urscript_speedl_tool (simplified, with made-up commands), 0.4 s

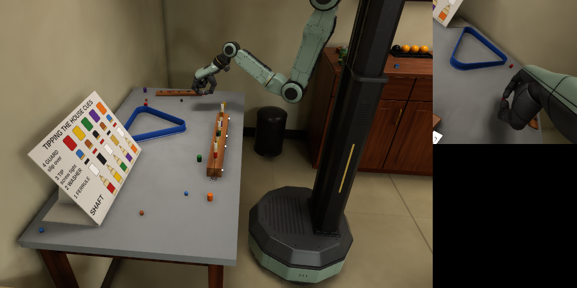R -61 673 1457, -4 100 2, -100 -4 8, 0, tips 22 42 129, 25 66 132, 8 54 78, -13 50 70. Base. Camera 767, 0 55 83, 100 -1 0

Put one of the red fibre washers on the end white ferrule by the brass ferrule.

speedl(in_tool([0.172, -0.112, -0.057, 0.00, 0.02, -0.66]), a=5)
rq_move(255)
set_thumb([0.000, 0.000, 0.000])
set_index([0.000, 0.000, 0.000])
set_middle([0.000, 0.000, 0.000])
set_ring([0.000, 0.000, 0.000])
set_base([0.000, 0.000, 0.000])
